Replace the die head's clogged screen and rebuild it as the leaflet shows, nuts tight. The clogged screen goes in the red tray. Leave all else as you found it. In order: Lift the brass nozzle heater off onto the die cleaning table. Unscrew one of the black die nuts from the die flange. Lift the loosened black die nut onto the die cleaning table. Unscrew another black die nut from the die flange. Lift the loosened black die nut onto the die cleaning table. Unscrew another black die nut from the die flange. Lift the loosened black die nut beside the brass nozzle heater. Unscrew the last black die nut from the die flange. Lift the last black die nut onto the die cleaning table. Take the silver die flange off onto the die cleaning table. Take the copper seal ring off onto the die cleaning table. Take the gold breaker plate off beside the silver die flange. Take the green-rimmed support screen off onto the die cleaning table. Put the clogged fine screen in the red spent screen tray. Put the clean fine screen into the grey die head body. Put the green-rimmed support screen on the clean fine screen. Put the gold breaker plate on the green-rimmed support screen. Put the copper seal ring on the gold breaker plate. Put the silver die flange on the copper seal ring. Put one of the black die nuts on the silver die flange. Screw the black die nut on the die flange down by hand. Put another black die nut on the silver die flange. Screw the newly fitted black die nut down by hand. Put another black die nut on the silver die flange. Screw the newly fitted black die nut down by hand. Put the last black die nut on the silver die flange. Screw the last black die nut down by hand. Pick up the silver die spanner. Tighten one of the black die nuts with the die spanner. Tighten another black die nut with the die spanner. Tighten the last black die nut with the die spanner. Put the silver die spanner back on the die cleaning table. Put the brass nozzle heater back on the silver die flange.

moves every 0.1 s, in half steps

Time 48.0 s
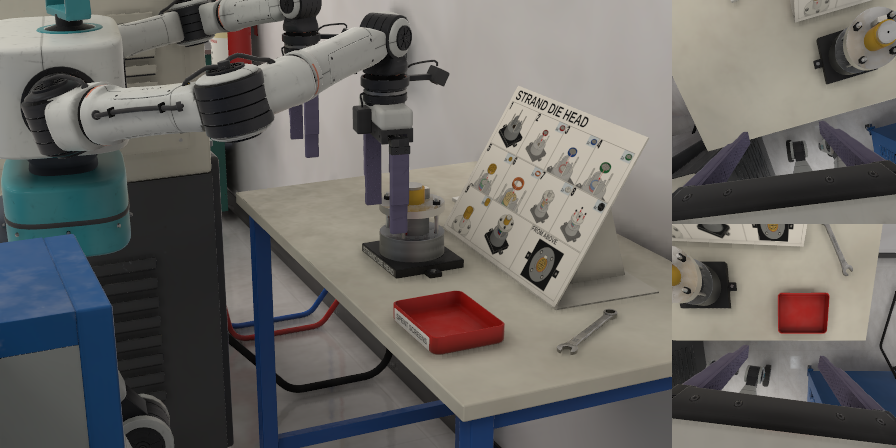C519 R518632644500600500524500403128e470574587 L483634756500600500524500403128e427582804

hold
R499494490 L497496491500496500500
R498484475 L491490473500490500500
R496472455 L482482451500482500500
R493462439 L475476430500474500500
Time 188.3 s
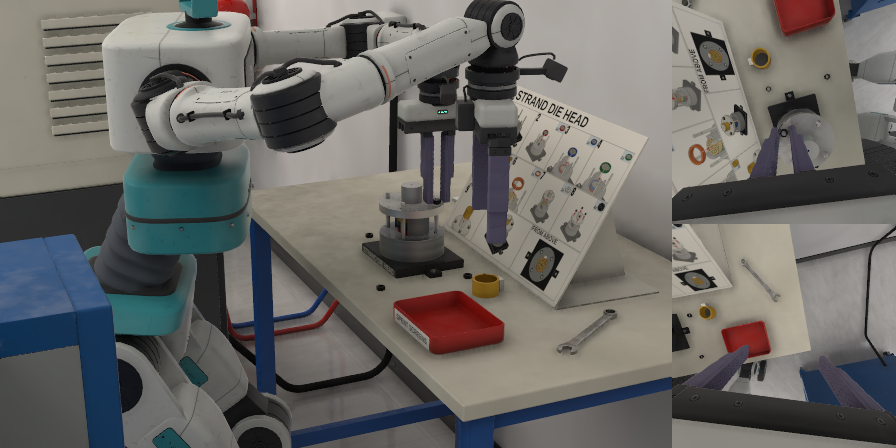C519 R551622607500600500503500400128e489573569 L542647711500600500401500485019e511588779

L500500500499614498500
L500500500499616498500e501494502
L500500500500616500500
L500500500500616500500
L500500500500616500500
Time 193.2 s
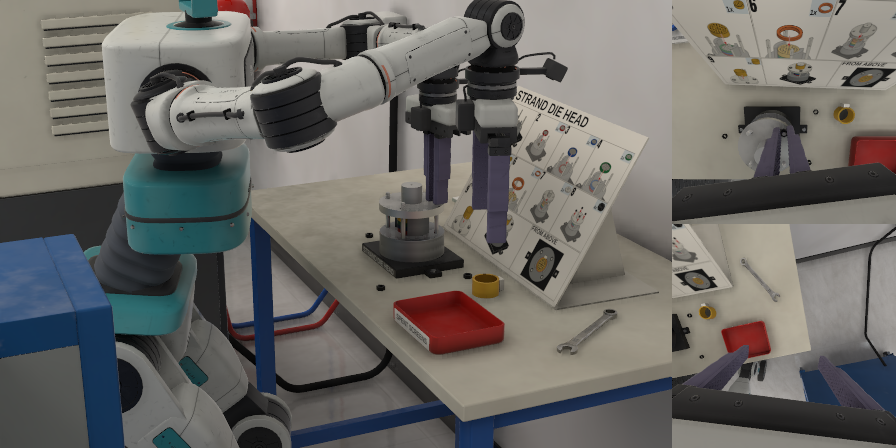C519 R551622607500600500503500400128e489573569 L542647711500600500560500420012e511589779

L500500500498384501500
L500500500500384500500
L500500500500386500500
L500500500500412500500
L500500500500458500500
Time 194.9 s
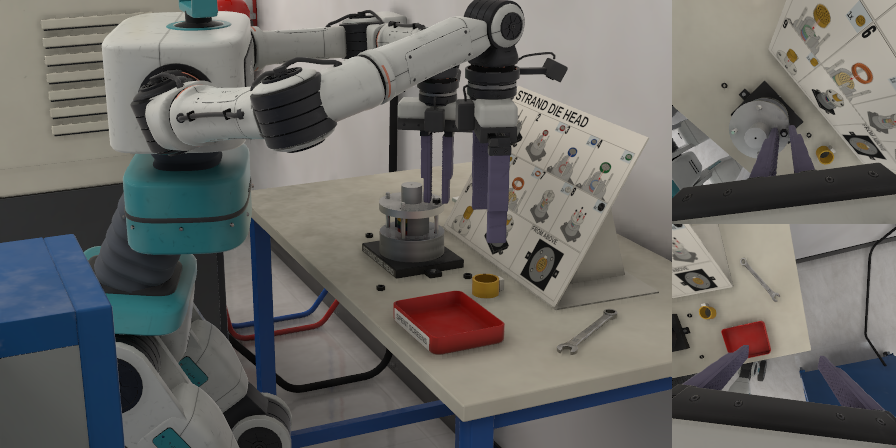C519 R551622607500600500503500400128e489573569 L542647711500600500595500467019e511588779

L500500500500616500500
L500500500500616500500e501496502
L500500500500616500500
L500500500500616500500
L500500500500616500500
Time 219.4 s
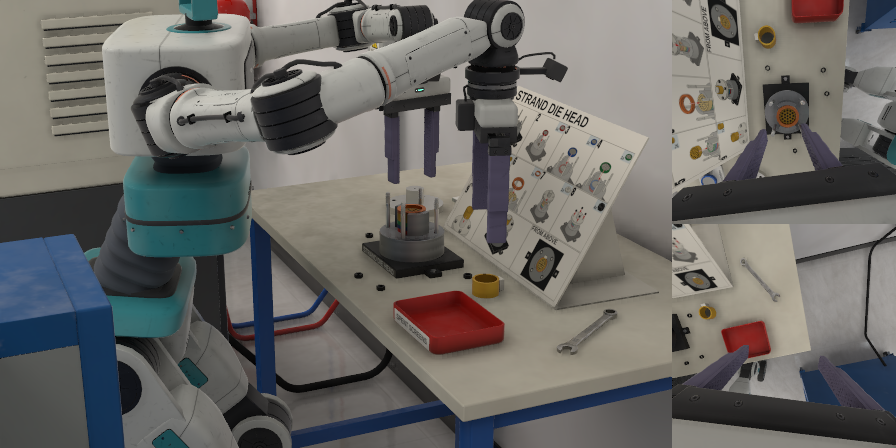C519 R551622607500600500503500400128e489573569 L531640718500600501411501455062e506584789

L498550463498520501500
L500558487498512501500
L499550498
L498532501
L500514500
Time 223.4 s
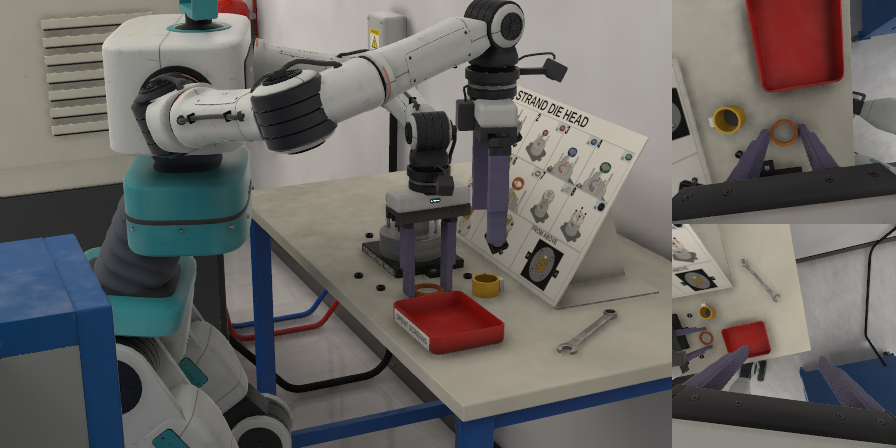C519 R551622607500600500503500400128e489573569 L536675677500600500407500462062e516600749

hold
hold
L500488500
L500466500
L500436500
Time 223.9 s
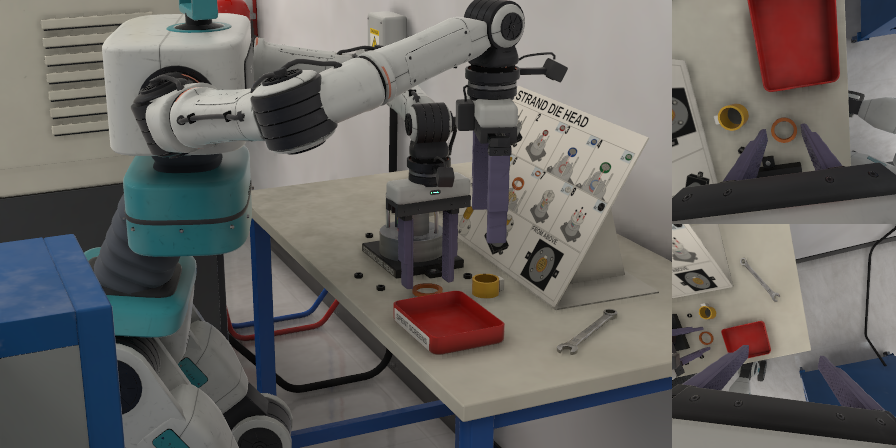C519 R551622607500600500503500400128e489573569 L536669677500600500407500462062e516599749

L500408500
L497392511
L495386531e499436528
L492402559
L490432590
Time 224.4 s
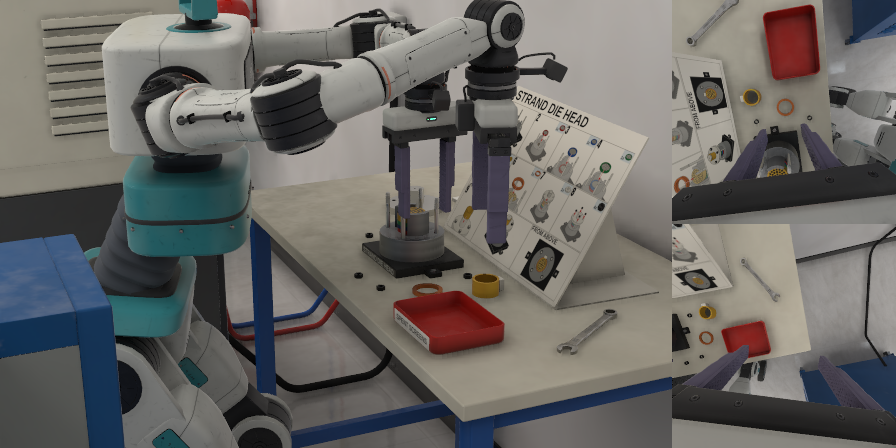C519 R551622607500600500503500400128e489573569 L534642686501600500407500462062e516584757

L486462612
L485486621
L486508610
L490526583
L494546551e478518549
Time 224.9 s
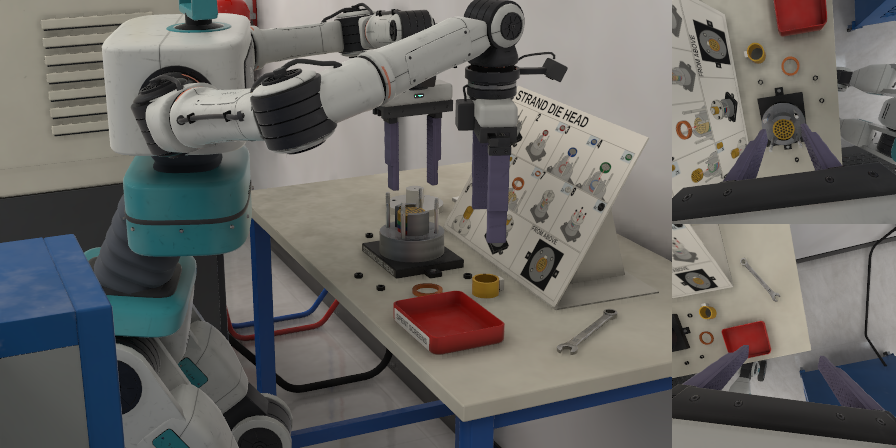C519 R551622607500600500503500400128e489573569 L531642714501600499407500462062e509586783

L497566522
L499568504
L500556500
L500534500
hold
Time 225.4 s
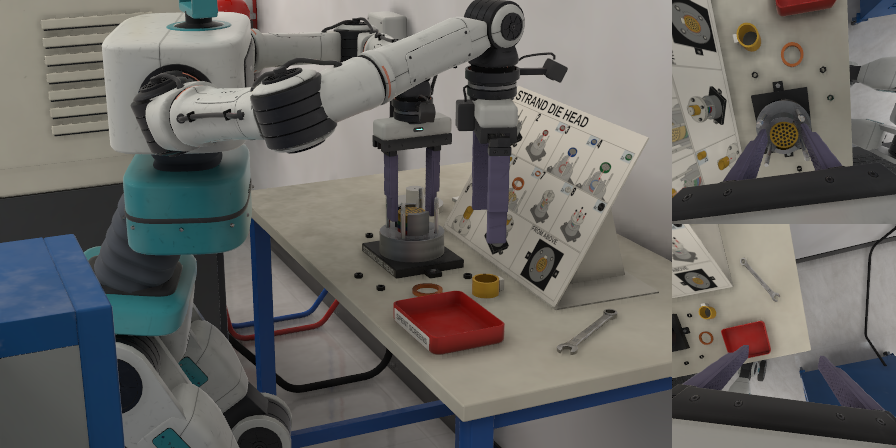C519 R551622607500600500503500400128e489573569 L531656715500600500407500462062e508592786

L500502500
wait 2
L500500500500500500460
L500500500500500500460
L500500500500500500460
hold
L500500500500500500460
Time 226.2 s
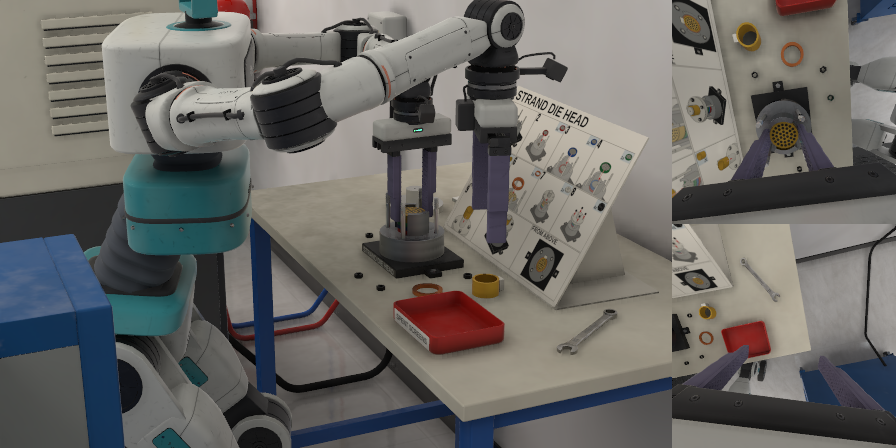C519 R551622607500600500503500400128e489573569 L531656715500600500407500462049e508593786

L500500500500500500490
L500492500500500500490
L500474500500500500490
L500460500
L500454500
L500452500
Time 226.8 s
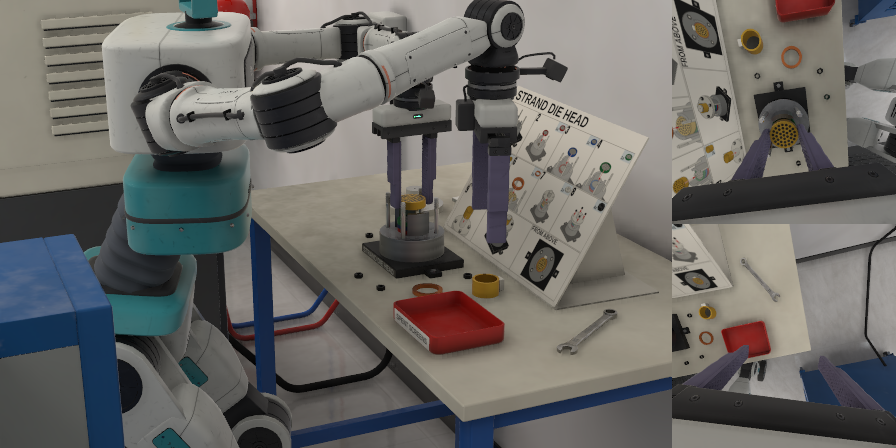C519 R551622607500600500503500400128e489573569 L531648715500600500407500462049e508589786

L498456501
L496460512
L490464535
L481474563
L473488591e444492580
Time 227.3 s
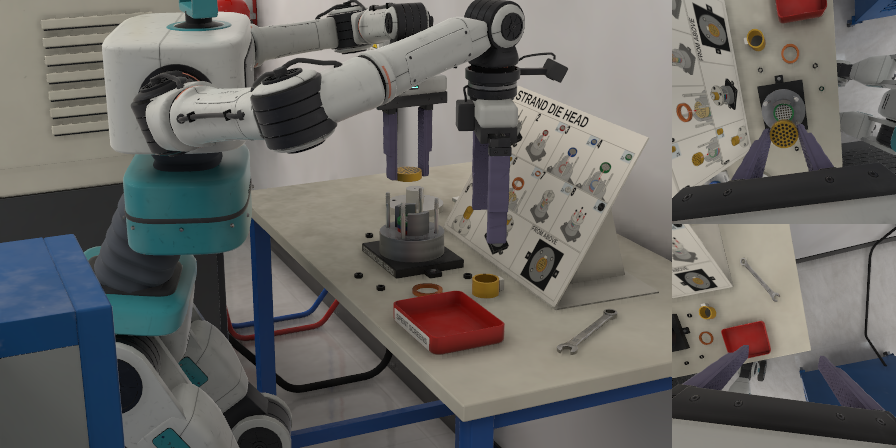C519 R551622607500600500503500400128e489573569 L529638723500600500407500462049e504585792

L466498608
L466498612
L466506612
L465522611
L471544598
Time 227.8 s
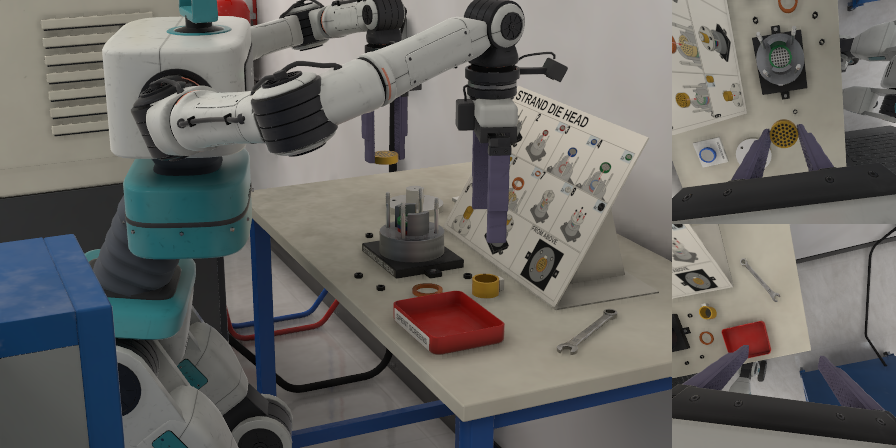C519 R551622607500600500503500400128e489574569 L520640753500600500407500463049e480588816

L478572579
L484594554e438520529
L490606527
L497600509
L499582503
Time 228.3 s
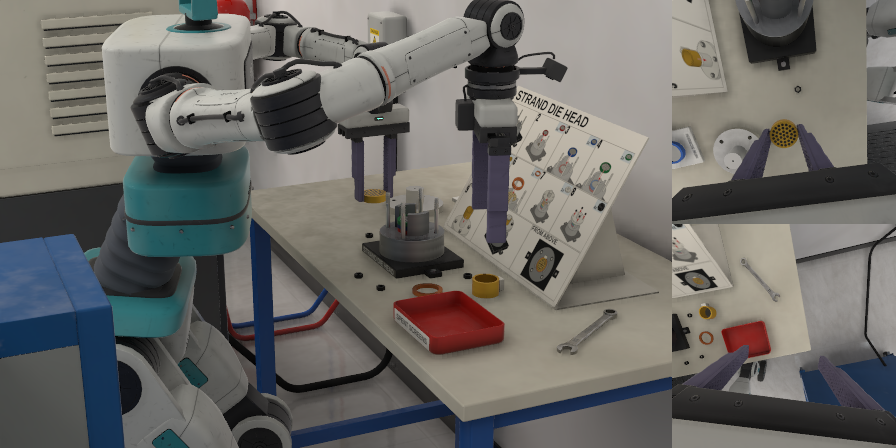C519 R551622607500600500503500400128e489573569 L516665766500600500407500463049e467594822

L500558500
L499534498
L499516498
hold
hold
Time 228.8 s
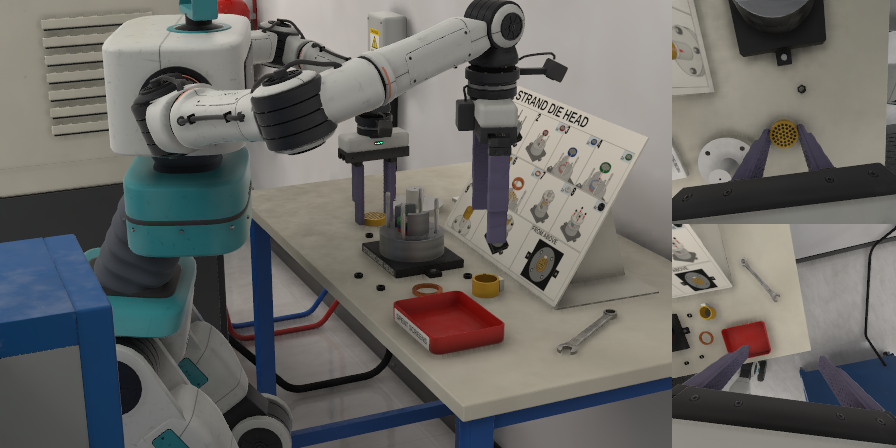C519 R551622607500600500503500400128e489573569 L516675766500600500407500462049e467597822

hold
L500500500500500500513
hold
hold
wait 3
L500490500
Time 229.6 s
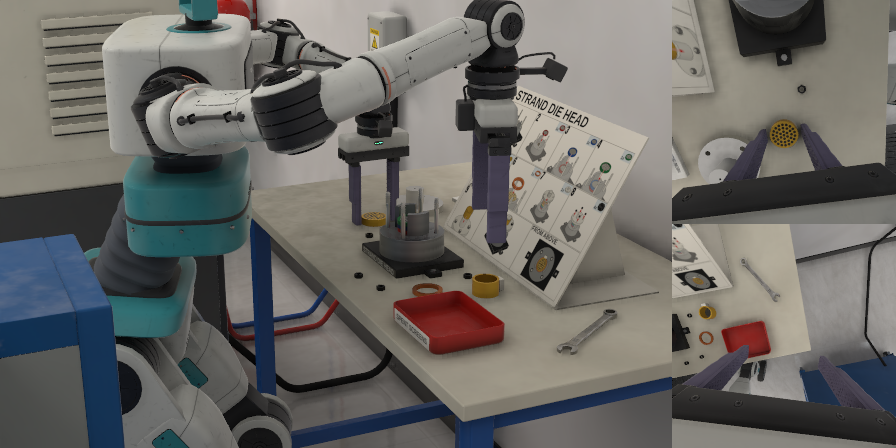C519 R551622607500600500503500400128e489573569 L516674766500600500407500462062e467597822

L500470500
L500444500
L500420500
L504404492
L508396479e528470491
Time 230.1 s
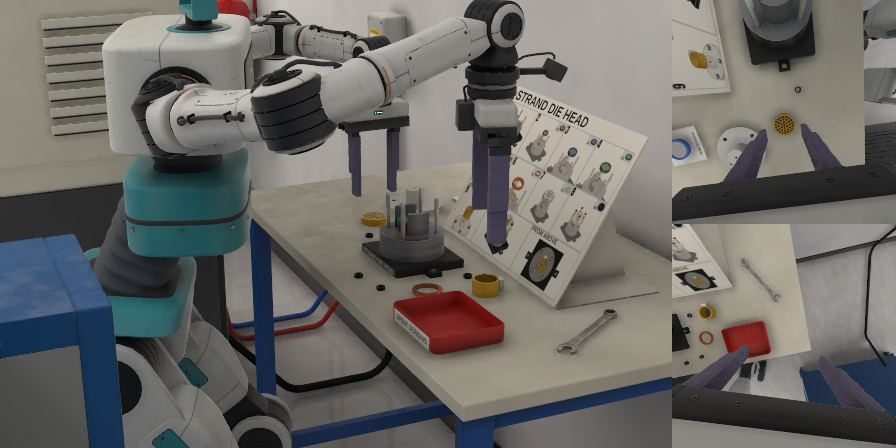C519 R551622607500600500503500400128e489573569 L516657765500600500407500462062e467593822

Re497496499 L515404455e554468478
L521422430e579472459
L529450408e594480446
L533474394
L533490390
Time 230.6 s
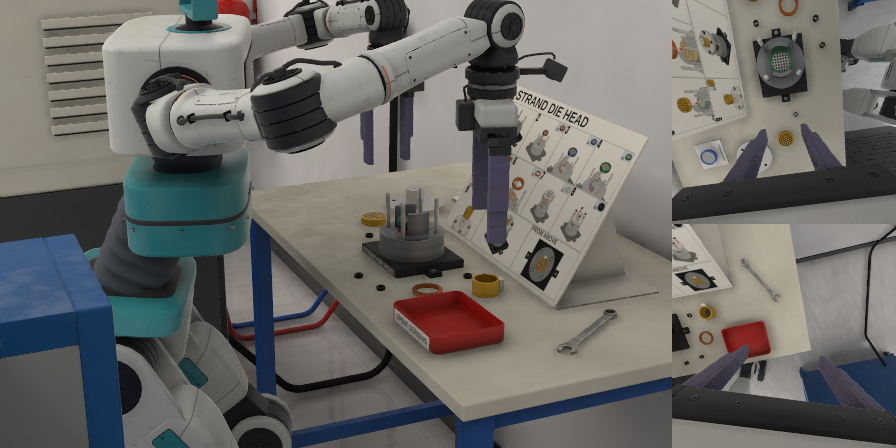C519 R551622607500600500503500400128e489573569 L522639745500600501407500463062e488586810

L533498390
L532502393
L531506401
L524520425e539500439
L515542455
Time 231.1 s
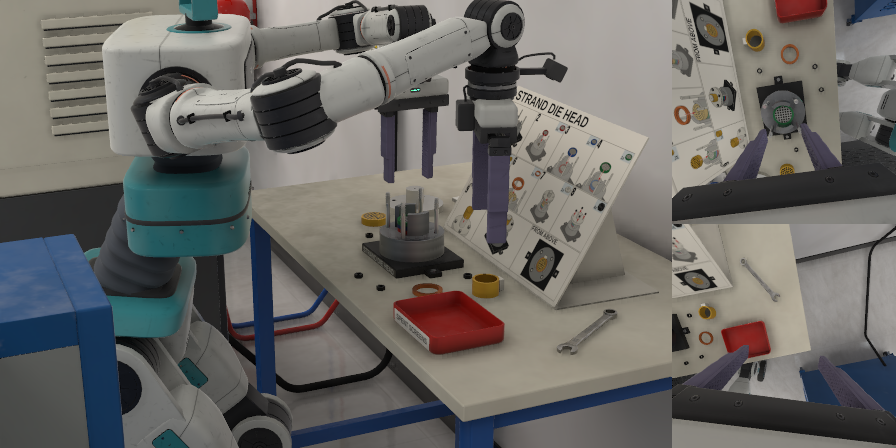C519 R551622607500600500503500400128e489573569 L530640718499600501407500462062e507585787

L508558480
L502568493
L499562498
L500546500
L501528502
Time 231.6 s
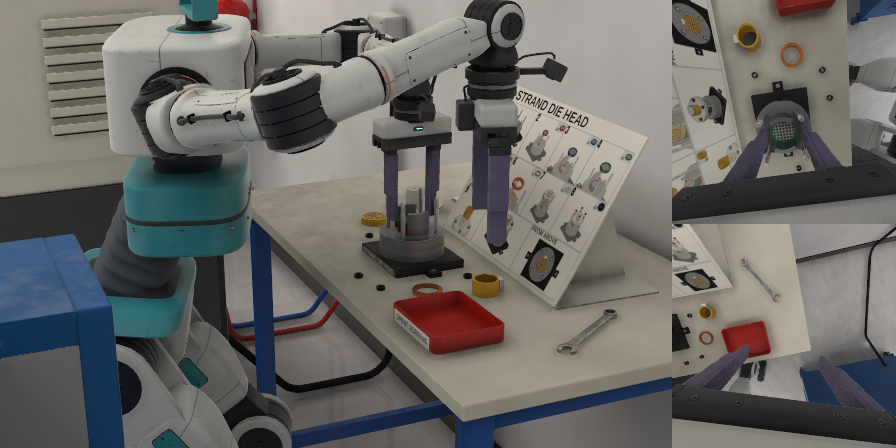C519 R551622607500600500503500400128e489573569 L531656715500600500407500462062e508593786

L500512500
hold
hold
hold
L501500502500500500460
L501500502500500500460
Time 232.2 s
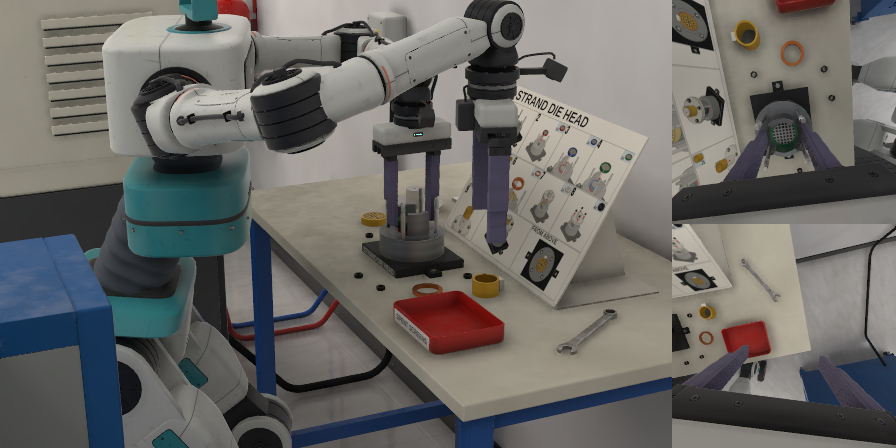C519 R551622607500600500503500400128e489573569 L531658715500600500407500463061e508594786

L500500500500500500460
L500500500500500500460
L500500500500500500490
L500500500500500500490
L500490500500500500490
L500474500
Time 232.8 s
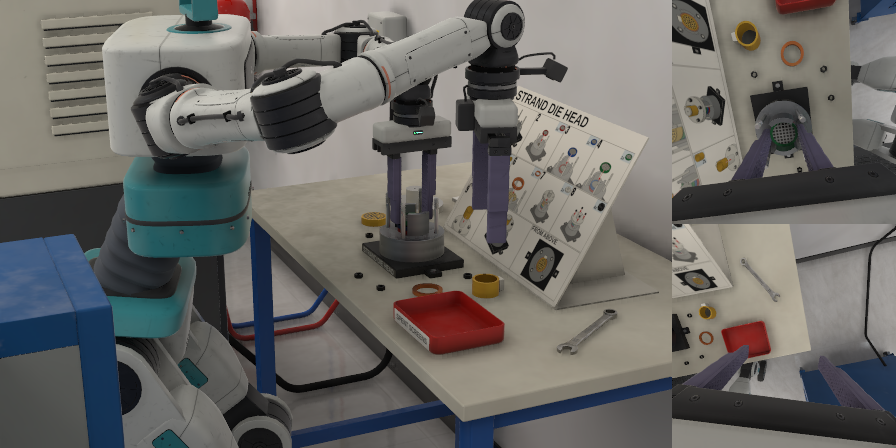C519 R551622607500600500503500400128e489573569 L531656715500600500407500463048e508594786

L500460500
L500454500
L500454500
L500458500
L501458508e497470503
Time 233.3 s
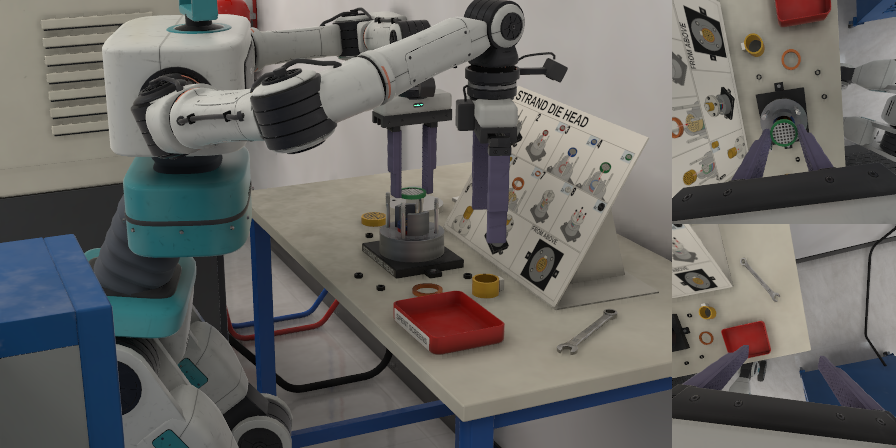C519 R551622607500600500503500400128e489573569 L531644715500600500407500463048e508588786

L499458521e490472516
L499466549
L500484582
L499504606
L500520614
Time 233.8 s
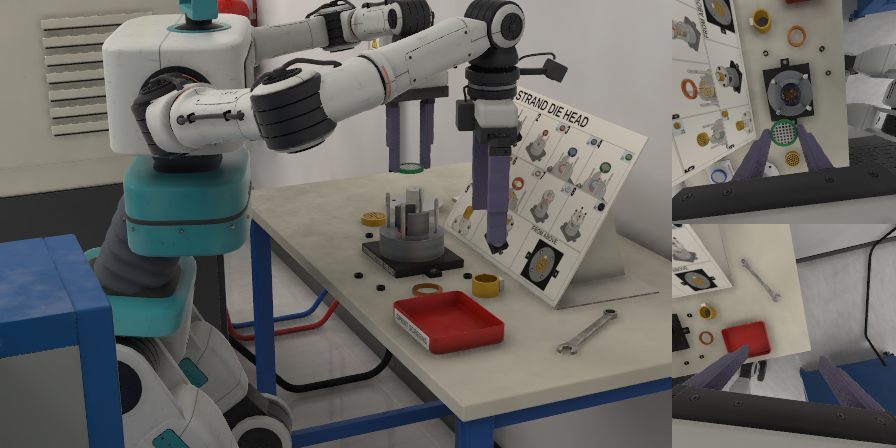C519 R551622607500600500503500400128e489573569 L531639735500600500407500463048e499586799

L498544604
L498572585
L500594559
L499608530e476534516
L499604511e489528506
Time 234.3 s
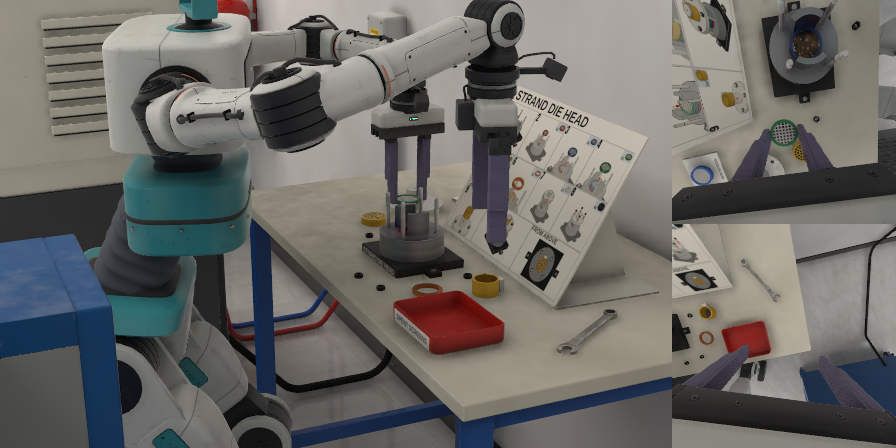C519 R551622607500600500503500400128e489573569 L531663752499600500407499463048e486595812

L501584502e494528502
L500558500
L500534500
L502518499
hold
